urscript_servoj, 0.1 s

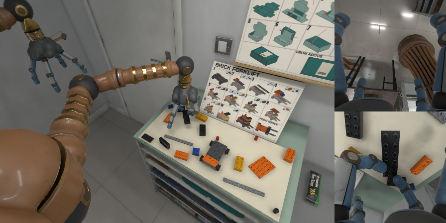R joints -4 83 91 100 98 90 51, 529 -669 82, 1 0 -100, 84 54 1, 25, tips 0 -23 163, 133 0 168, 0 22 163, -132 0 169. L joints 3 104 -85 64 -80 101 -28, 745 -119 335, 0 0 -100, 0 -100 0, 195, tips 0 110 179, 110 0 179, 0 -110 179, -110 0 179. Torso joints 308. Base. Camera -73 -448 748, 69 -14 -71, -29 -95 -9
servoj([-0.0665, 1.4489, 1.5864, 1.7479, 1.7058, 1.5773, 0.8897]) # right
rq_move(222) # right
set_thumb([0.000, -0.023, 0.163]) # right
set_index([0.133, 0.000, 0.168]) # right
set_middle([0.000, 0.022, 0.163]) # right
set_ring([-0.132, 0.000, 0.169]) # right
servoj([0.0517, 1.8157, -1.4810, 1.1134, -1.3909, 1.7561, -0.4811]) # left
rq_move(0) # left
set_thumb([0.000, 0.110, 0.179]) # left
set_index([0.110, 0.000, 0.179]) # left
set_middle([0.000, -0.110, 0.179]) # left
set_ring([-0.110, 0.000, 0.179]) # left
set_torso([0.308])
set_base([0.000, 0.000, 0.0000])

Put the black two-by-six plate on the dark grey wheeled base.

servoj([-0.0557, 1.4768, 1.5625, 1.7630, 1.6682, 1.5981, 0.8923]) # right
rq_move(242) # right
set_thumb([0.000, -0.020, 0.162]) # right
set_index([0.133, 0.000, 0.167]) # right
set_middle([0.000, 0.018, 0.161]) # right
set_ring([-0.138, 0.000, 0.164]) # right
servoj([0.0499, 1.8169, -1.4807, 1.1109, -1.3906, 1.7573, -0.4819]) # left
set_torso([0.307])
set_base([0.000, 0.000, -0.0002])
